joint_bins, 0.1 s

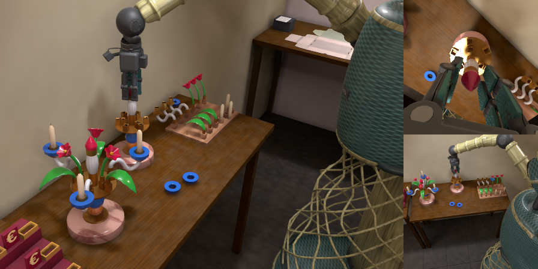R joints 125 -2 26 68 -22 -61 34, 903 15 253, -1 0 -100, -10 -99 0, 38. Torso joints 664. Base. Camera 726 1263 885, -4 -85 -53, -100 0 8

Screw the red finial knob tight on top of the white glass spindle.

126 132 135 128 119 126 92 86 128 128 128 128
